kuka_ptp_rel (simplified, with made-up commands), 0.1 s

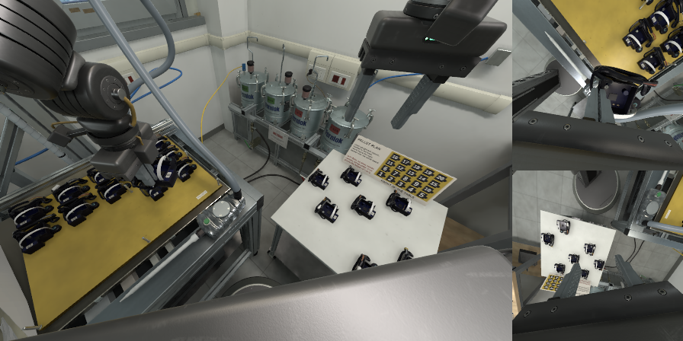R joints 161 36 -112 127 -74 58 -157, 331 -240 1307, 0 0 -100, 42 91 0, 62. L joints 132 26 -109 132 -70 28 88, 396 192 1144, 2 8 -100, 97 -25 0, 2. Torso joints 777. Base. Head -9 51. Camera 125 -14 1466, 62 -10 -78, -16 -99 0

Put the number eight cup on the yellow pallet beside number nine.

R: PTP_REL {A1 -0.05, A2 0.08, A3 -0.02, A4 0.08, A5 0.03, A6 -0.08, A7 0.02}
L: PTP_REL {A1 0.13, A2 2.84, A3 -4.22, A4 -0.04, A5 0.85, A6 -2.71, A7 -7.79}
L: GRIP(0.1)
